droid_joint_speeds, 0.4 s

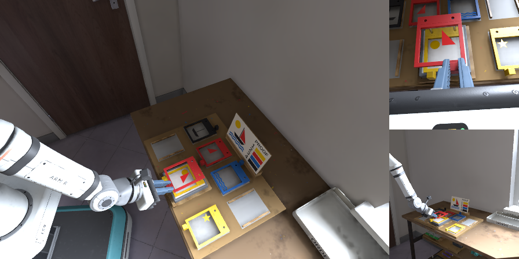R joints 2 25 134 -40 -30 18, 580 54 870, 67 30 -68, 40 -92 0, 13. Torso joints 437. Base. Camera 657 -212 1548, 3 59 -81, 100 -5 0

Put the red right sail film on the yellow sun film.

[0.01, 0.03, -0.01, 0.01, -0.02, -0.02, 1.00, 0.000, 0.000, 0.000, 0.000]
